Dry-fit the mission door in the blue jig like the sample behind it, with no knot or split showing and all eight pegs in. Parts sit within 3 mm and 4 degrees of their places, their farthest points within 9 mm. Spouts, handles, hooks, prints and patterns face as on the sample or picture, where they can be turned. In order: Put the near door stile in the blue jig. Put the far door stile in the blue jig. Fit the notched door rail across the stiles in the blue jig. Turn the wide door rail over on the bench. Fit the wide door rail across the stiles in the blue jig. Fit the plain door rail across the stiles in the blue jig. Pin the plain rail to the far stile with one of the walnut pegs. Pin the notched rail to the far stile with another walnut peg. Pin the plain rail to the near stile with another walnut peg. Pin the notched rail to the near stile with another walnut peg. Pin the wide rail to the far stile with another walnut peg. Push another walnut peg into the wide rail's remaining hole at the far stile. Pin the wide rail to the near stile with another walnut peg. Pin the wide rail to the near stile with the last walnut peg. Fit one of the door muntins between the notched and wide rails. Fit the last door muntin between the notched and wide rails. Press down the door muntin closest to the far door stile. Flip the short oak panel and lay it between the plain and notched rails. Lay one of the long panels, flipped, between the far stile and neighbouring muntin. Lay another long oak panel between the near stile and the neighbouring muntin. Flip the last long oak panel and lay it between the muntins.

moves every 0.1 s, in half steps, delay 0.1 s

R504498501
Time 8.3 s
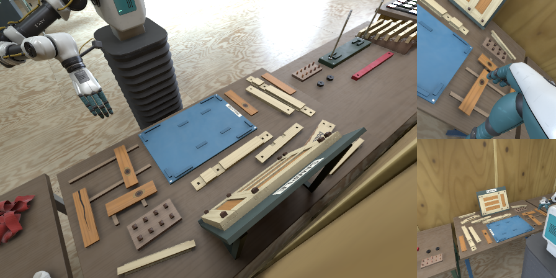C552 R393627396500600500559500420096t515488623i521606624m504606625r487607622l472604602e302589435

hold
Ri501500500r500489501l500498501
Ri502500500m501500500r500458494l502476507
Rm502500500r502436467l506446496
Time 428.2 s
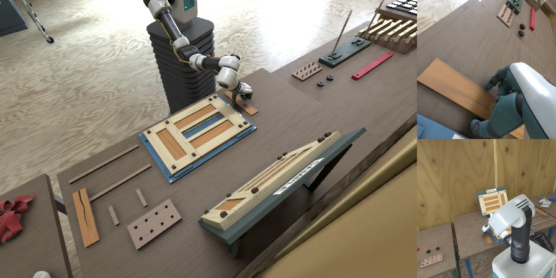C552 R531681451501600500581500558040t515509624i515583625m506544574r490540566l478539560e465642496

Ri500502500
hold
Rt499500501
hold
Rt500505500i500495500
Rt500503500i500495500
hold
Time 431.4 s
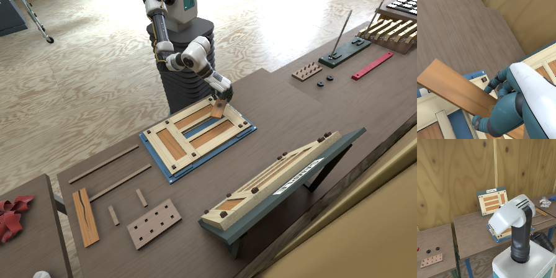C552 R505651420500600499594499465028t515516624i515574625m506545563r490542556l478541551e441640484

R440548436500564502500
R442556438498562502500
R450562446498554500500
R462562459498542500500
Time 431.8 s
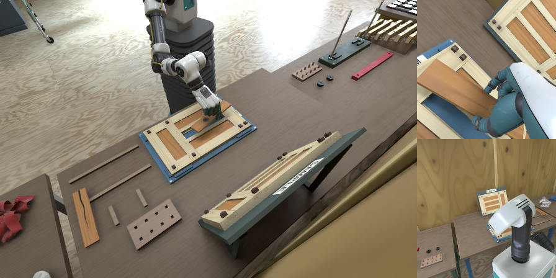C552 R493661407499600499570500429028t515516624i515574625m506545563r490543556l478541551e434642485

R476556476500526500500
R490544492500512502500
R498528502
hold
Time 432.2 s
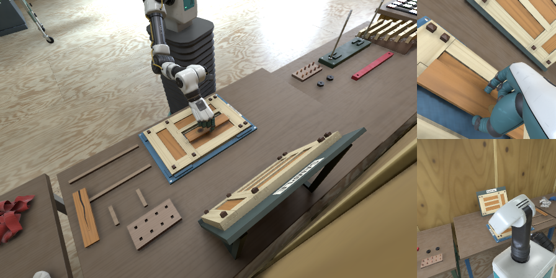C552 R489672402499600499558500419028t515516624i515574625m506545563r490543556l478541551e434645487

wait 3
Rt500506499i501493499
Rt499500500i500500501
Rt500498500i500502500
Rt500496500i500504500
Rt500493500i500509499m500499503r500499502l500499501
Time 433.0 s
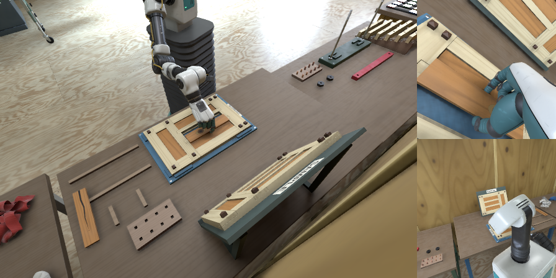C552 R489673402499600499558500419030t515515624i515576626m506545563r490543556l478541551e434645488

Rm500500506r500497503l501498505
Rt500497500i500505500m500500506r500499505
Rm500500506r500499503
R508496508t500501500m500499505r500501505
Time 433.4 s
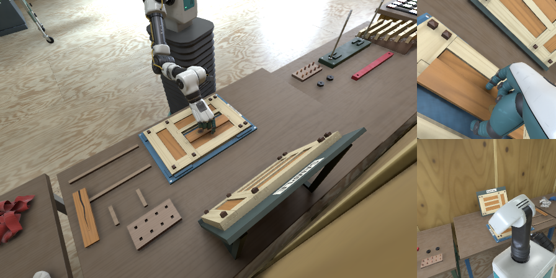C552 R489673402499600499558500419040t515509624i515584625m506544568r490541559l479539554e434645488

R521498517m500499505r500499505l500500502
R539498529r500499505
R553498540500500498500l500500502
R562498546l500500502
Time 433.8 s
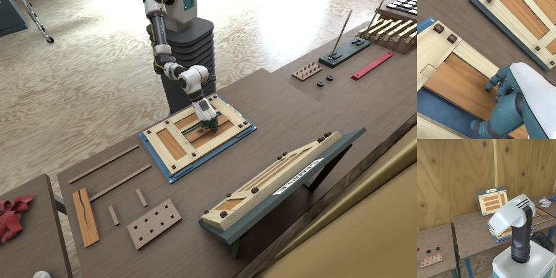C552 R494674405499600499558500419039t515510624i515584625m506543574r490540565l478539557e439647490

R563500549
R556500543l501500502
R544500534
R528498522
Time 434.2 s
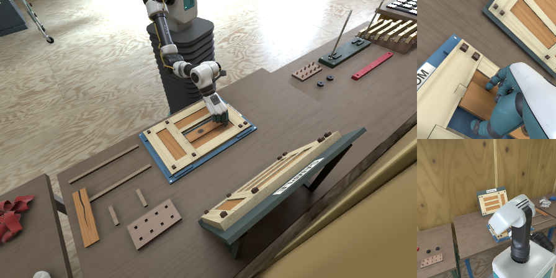C552 R504674413500600499558500419039t515510624i515584625m506543574r490540566l478539559e446650495

hold
R503496505
Ri501500500
hold
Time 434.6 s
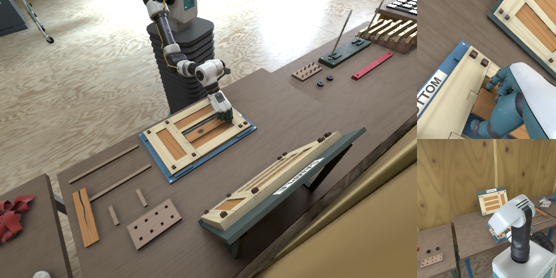C552 R508674416500600499558500419039t515510624i515584625m506543574r490540566l479539560e449651497

Rt500505500i500495500
Ri500495500
Ri500495500
Rt500504500i500495500
Ri500495500
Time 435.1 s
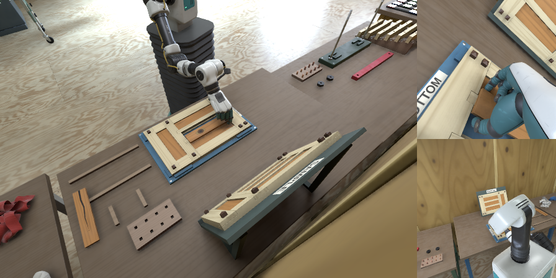C552 R508674416500600499558500419033t515514624i515580625m506543574r490540566l479539560e449650497

Rt500504500i500495500
R500498502t500504500i500495500
Rt500502500i500497500l500500499
R500496502t501505499i501494499m500500497r500500497l500500498
R499484504502502500500i501495499l500500497
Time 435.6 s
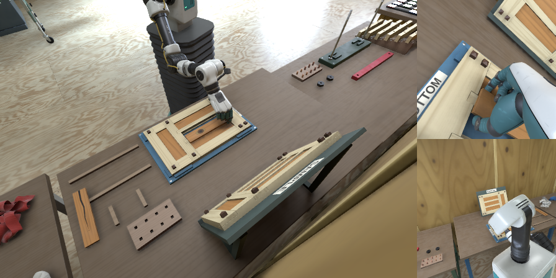C552 R508674416500600499558499419029t515516624i515576626m506543574r490540566l479539559e449650497

R499466504t501506499i501493499m500500497r500500497
R503438507m500500497r500500497l500500497
R506420510t500506500m500500497r500500497
R510402510m500500497l500501498
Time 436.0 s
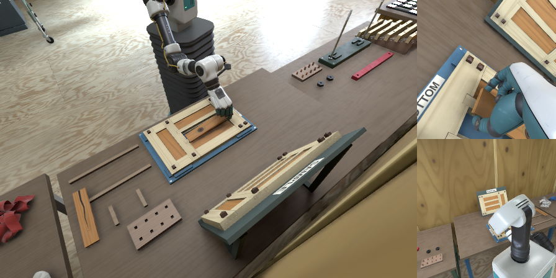C552 R508667416500600500558500418028t515516624i515575625m506543570r490540562l479539556e450649496

R512392511
R512386511i500495499m500501498r500501499l500501499
R512390511
R510392510
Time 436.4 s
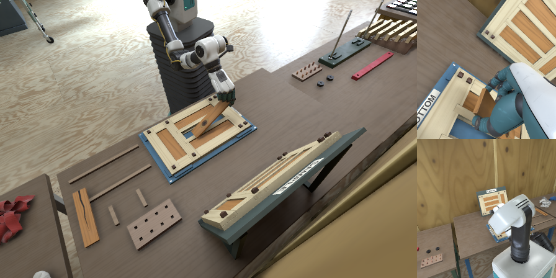C552 R511647418500600500557500418028t515516624i515575625m506544567r490540560l478540554e456643492

R510400510r500501499
R507418508502500498500
R501438504503500497500
R496458501506500493500
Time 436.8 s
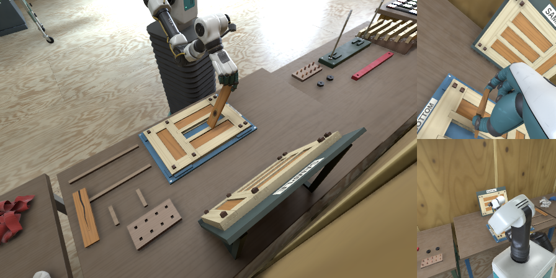C552 R512629419501600501558500418029t515517624i515575625m506544567r490541559l478540554e463633488

R494466499506500491500
R494474499507500487500
R494480499509500486500
R492490498512500480500
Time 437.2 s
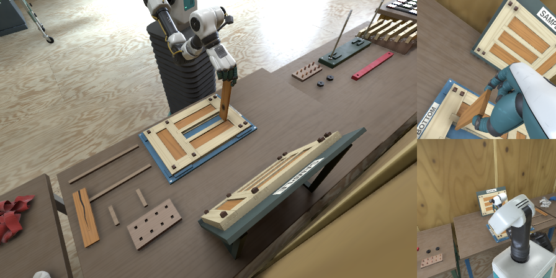C552 R512624418507600505557500418029t515517624i515575625m506544567r490541559l478540554e462630484

R493494496518500475500
R491498496520500472500
R489498495521500470500
R490498498521500470500
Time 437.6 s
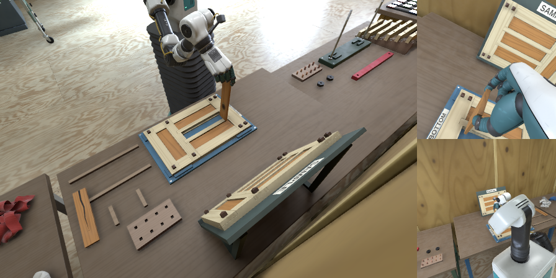C552 R511623418526595519558501418029t515517624i515575625m506544567r490541559l478540554e449629479

R492496498519500471500
R494496501515500479500
R496498501509500486500
hold
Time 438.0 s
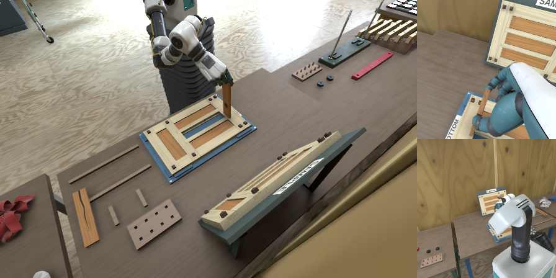C552 R510623417539588528558501418029t515517624i515575625m506544567r490541559l478540554e440629477

hold
hold
R501494515
R500492527
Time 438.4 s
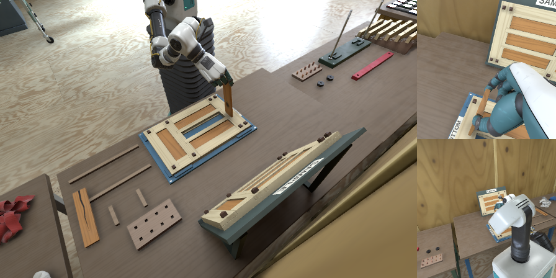C552 R510623417541587529558500418029t515517624i515575625m506544567r490541559l478540554e439629476

R501488543
R501486551
R502488548
R503490535
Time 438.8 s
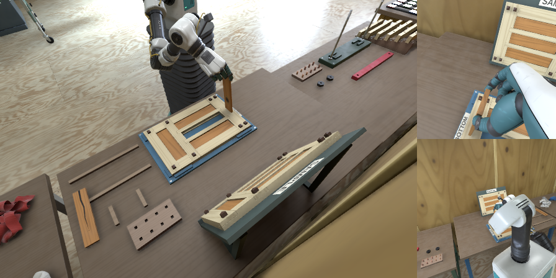C552 R510621426541587529558500418029t515517624i515575625m506544567r490541559l478540554e436633478

R502494519
hold
hold
R493504494
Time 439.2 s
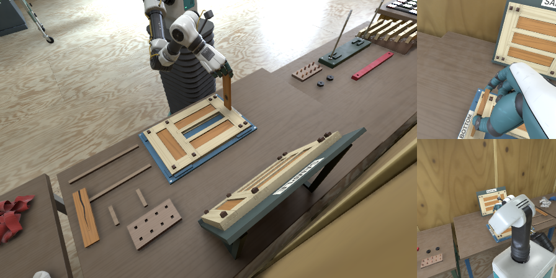C552 R510621428540587529558500418029t515517624i515575625m506544567r490541559l478540554e436634478

R486512487500498498500
R476516480
R466514478
R448510466
